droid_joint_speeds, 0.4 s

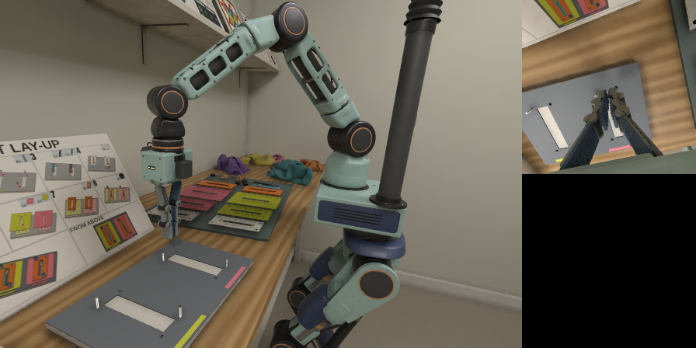R joints -34 37 16 94 -12 50 59, 399 384 80, 0 1 -100, -6 -100 -1, 4. Torso joints 335. Base. Camera 47 845 359, 29 -93 -24, -95 -31 6

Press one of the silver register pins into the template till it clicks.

[0.02, -0.01, -0.01, 0.11, -0.01, -0.10, -0.01, 1.00, 0.000, 0.000, 0.000, 0.000]
